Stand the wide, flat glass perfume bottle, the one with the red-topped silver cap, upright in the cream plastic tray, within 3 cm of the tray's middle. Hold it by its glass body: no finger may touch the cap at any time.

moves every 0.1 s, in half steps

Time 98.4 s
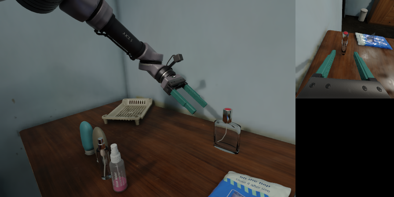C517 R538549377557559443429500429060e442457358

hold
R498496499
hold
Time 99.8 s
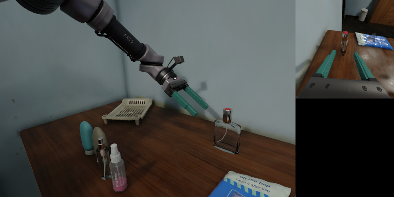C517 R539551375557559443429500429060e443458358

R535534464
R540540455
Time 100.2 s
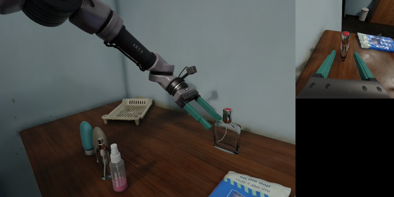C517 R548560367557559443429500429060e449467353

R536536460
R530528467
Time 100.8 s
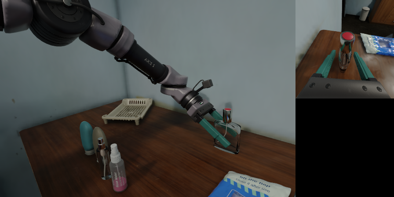C517 R557569358557559443429500429060e454478347

hold
R498496499500500500467
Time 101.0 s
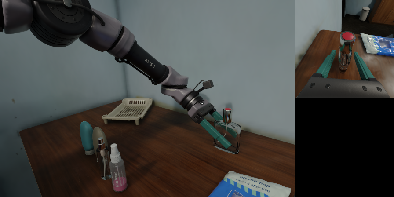C517 R557569358557559443429500429060e454478347

hold
hold
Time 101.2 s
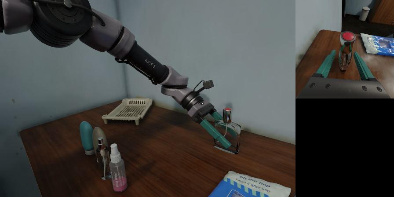C517 R557569358557559443429500429060e454478347

hold
hold
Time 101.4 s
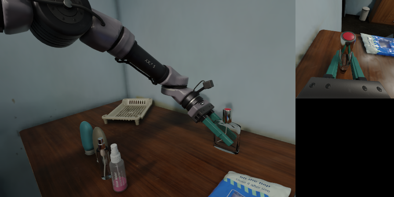C517 R557569358557559443429500429029e454478347

hold
hold
R497496497500500500497
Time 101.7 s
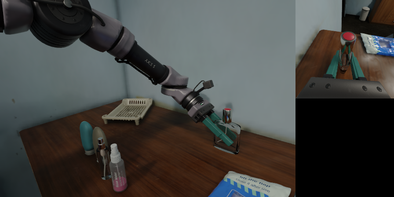C517 R557569358557559443429500429030e454478347

hold
R498496499
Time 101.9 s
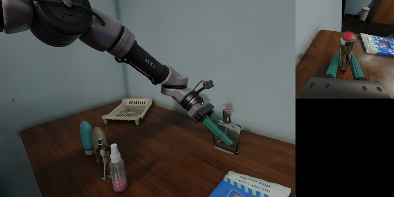C517 R557569358557559443429500429030e454478347

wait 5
R499496498
hold
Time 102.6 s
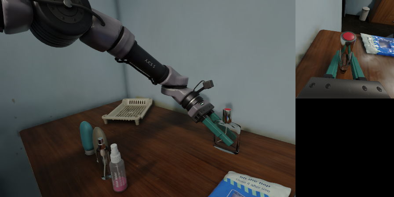C517 R557569358557559443429500429030e454478347

hold
hold
R498482499
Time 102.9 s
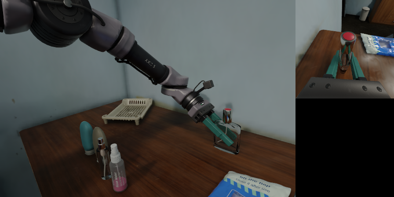C517 R557569358557559443429500429030e454478347

R498466499e505462497
R498444499
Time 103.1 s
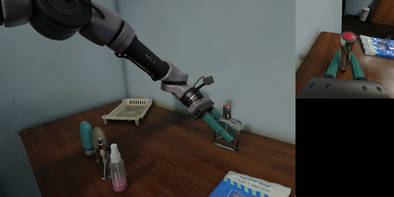C517 R557566358557559443429500429030e454474347

R499432498
R498438501
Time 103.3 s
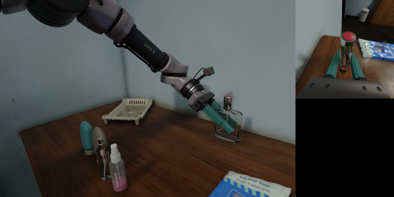C517 R557559358557559443429500429030e454467347

R496456499
R497478497
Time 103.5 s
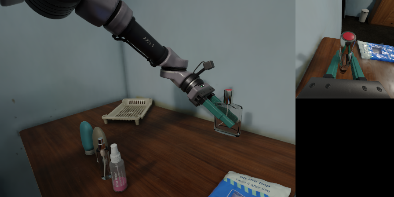C517 R557554358557559443429500429030e454463348

hold
R498496499
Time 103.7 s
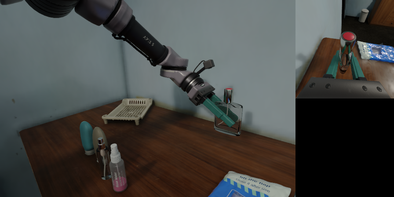C517 R557554358557559443429500429030e454462347

hold
R498494501
R492488506
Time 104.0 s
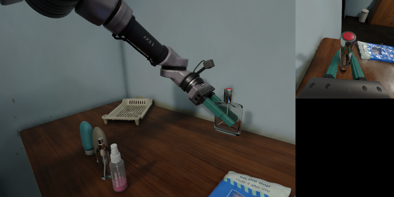C517 R557554358557559443429500429030e454463348

R483478516500498500500
R465472534500496500500
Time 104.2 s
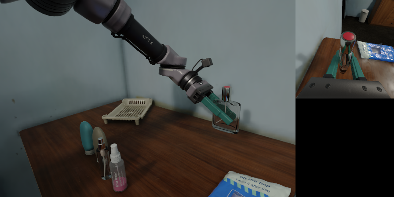C517 R556552360557559443430500429030e453460349

R449472554500492500500
R438476572500486500500
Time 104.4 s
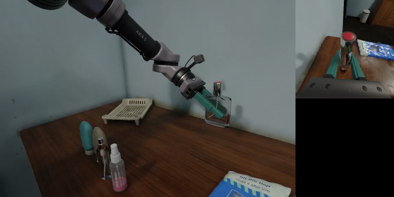C517 R550549366559559445432500427030e449456352

R431478580500478500500
R428482584500470500500
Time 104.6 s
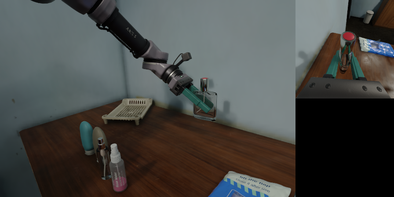C517 R543547375563559450438500421030e444451356

R428486584502466501500
R431490582502464501500e452454524
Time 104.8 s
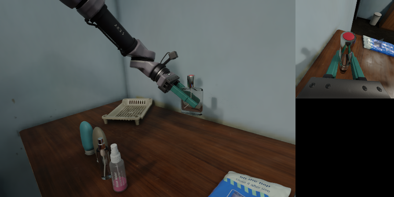C517 R536546384569559459449500414030e437445360

R430490584500462500500e452460522
R430492584500462500500
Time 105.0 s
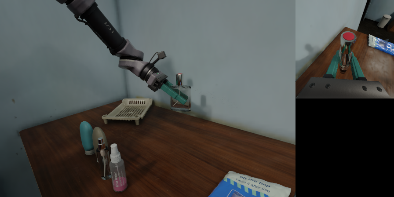C517 R528546393575559469462500408030e432441362

R430494584500462500500
R430496584500462500500
